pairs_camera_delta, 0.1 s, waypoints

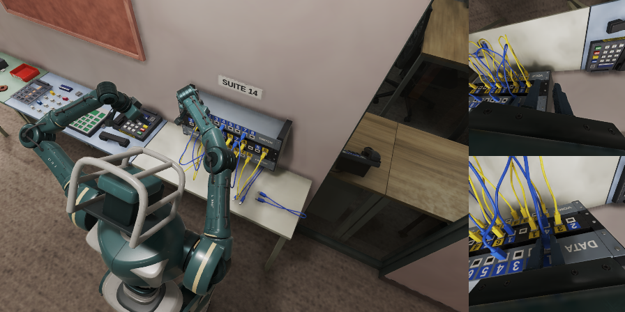R -148 -160 1184, 12 29 95, -90 -38 23, 14. L -365 -147 1100, 29 31 90, -65 -63 43, 26. Base. Camera 1929, 4 -59 -81

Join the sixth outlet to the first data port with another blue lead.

R: position x=+2 y=-2 z=+3 rotation rx=+0.3 ry=+0.1 rz=+0.0 grip=-14 | L: position x=+0 y=+0 z=+1 | base forward=+0 left=+0 turn_left=+0.0
